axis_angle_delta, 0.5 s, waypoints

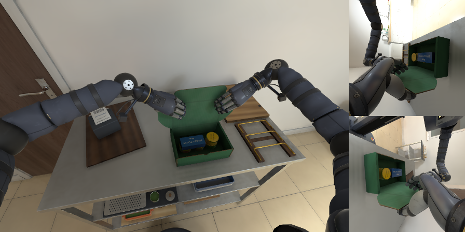R 558 -307 190, 46 39 -80, -64 77 0, 68, tips 15 5 124, 21 88 125, 4 88 125, -12 89 122, -28 91 109. L 552 -72 191, 47 -37 -80, 62 79 0, 68, tips 15 -5 124, 21 -89 126, 4 -88 125, -12 -89 122, -27 -90 108. Base. Head -9 46. Camera 130 -13 609, 69 -11 -72, -16 -99 0

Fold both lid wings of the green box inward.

right position: -1.7 1.1 -0.6; rotation: 0.00 -0.01 -1.00 25.9; gripper: 3.3; thumb: 0.2 2.9 -0.3; index: 0.0 -1.5 -0.1; middle: 0.0 -0.8 0.0; ring: 0.0 -0.6 0.0; little: 0.0 -0.3 0.1
left position: -1.7 -1.2 -0.8; rotation: 0.01 0.00 1.00 25.4; gripper: 4.9; thumb: 0.1 -1.6 -0.1; index: 0.0 0.8 0.0; middle: 0.0 0.4 -0.1; ring: 0.0 0.5 0.0; little: 0.0 0.3 0.1
base: 0.0 0.0 0.0
head: 0.1 0.0
